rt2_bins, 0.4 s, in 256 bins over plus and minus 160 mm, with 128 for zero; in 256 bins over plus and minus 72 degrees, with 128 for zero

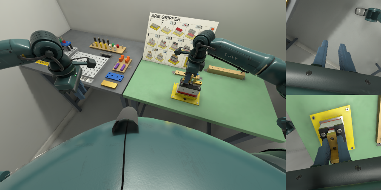R 486 -282 119, 0 -1 -100, 90 -43 0, 18. L 399 210 182, 0 0 -100, -100 -1 0, 24. Base. Head -6 55. Camera 102 -8 558, 57 -6 -82, -11 -99 0

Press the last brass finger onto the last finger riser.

0 128 128 127 128 128 128 179 128 128 128 128 128 128 199 128 128 128 128 128
